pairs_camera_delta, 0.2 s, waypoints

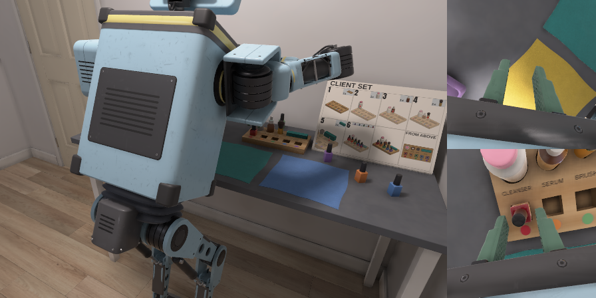R 134 -111 1187, 11 74 67, 90 22 -39, 36. L -128 -235 1168, 38 83 41, -4 46 -89, 31. Base. Camera 1314, 1 -89 -45

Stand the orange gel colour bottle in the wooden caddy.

R: position x=+15 y=-24 z=-28 rotation rx=+0.1 ry=-0.7 rz=-0.9 | L: position x=+0 y=+0 z=+0
